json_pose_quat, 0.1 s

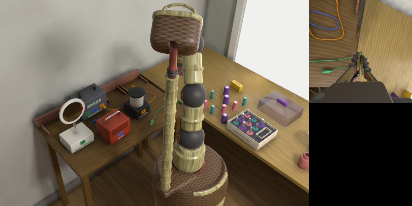R 545 -307 881, 33 -18 -93, 30 -91 29, 1. Base. Camera -783 827 2221, 61 -45 -65, -58 -81 2
{"arm": {"position": [0.545, -0.307, 0.881], "rotation": [0.122, 0.965, 0.175, 0.150], "gripper": 0.001}, "base": [0.000, 0.000, 0.000]}

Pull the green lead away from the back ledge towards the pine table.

{"arm": {"position": [0.561, -0.337, 0.843], "rotation": [0.105, 0.971, 0.175, 0.123], "gripper": 0.000}}
